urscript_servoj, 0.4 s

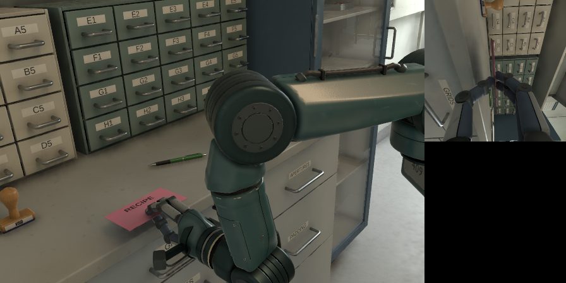R joints -20 12 81 111 54 -99 10, 573 -83 36, 70 -71 3, -1 2 100, 0, tips 0 -7 121, 10 5 123, -10 5 123. Torso joints 741. Camera 474 516 412, 0 -92 -38, -100 3 -6
servoj([-0.3470, 0.2160, 1.4221, 1.9336, 0.9404, -1.7243, 0.1707])
rq_move(255)
set_thumb([0.000, -0.007, 0.121])
set_index([0.010, 0.005, 0.123])
set_middle([-0.010, 0.005, 0.123])
set_torso([0.741])

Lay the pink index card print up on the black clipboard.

servoj([-0.2517, 0.2729, 1.1202, 2.2159, 0.8853, -1.6269, 0.1548])
set_thumb([0.000, 0.002, 0.117])
set_index([0.010, -0.003, 0.119])
set_middle([-0.010, -0.002, 0.119])
